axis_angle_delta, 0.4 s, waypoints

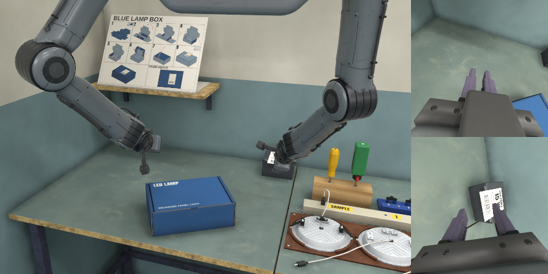R 466 -98 101, 77 21 -60, 62 -4 79, 51. L 286 316 187, 85 10 -52, 11 -99 0, 16. Base. Camera -825 -135 687, 91 22 -36, 24 -97 1

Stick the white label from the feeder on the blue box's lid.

right position: 4.4 -0.2 -1.1; rotation: 0.34 -0.94 0.02 0.2
left position: 0.2 0.0 0.0; rotation: 0.21 -0.98 -0.01 0.1
base: 0.0 0.0 0.0
